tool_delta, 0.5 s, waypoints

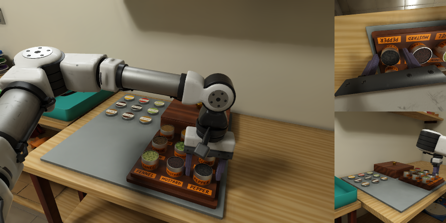R 111 377 373, 0 100 0, -99 0 17, 66. Base. Camera 1302, 2 48 88, 100 -5 0

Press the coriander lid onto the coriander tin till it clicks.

R470531455500500505500
